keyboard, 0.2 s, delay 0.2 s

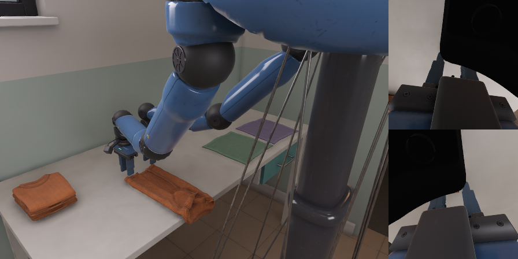R -185 626 1099, 0 100 0, -75 0 66, 34. L -264 627 1008, 0 100 0, 75 0 -66, 34. Base. Camera 1484, 1 40 92, 100 -2 0

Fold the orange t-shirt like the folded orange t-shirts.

L> a1
